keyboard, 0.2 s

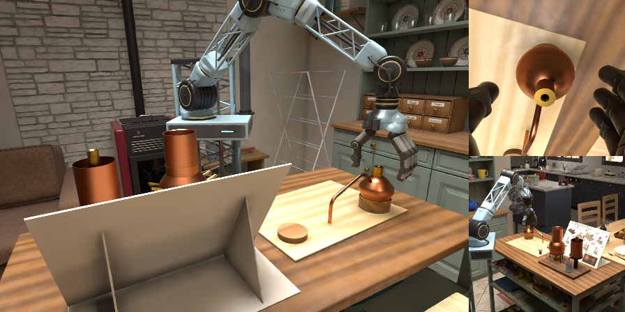R 433 290 831, 1 100 0, 67 0 -74, 120, tips 0 -73 176, 30 70 178, 0 71 178, -30 70 178. Camera 436, -1 28 96, 100 3 0

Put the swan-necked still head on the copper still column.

> f3 x1
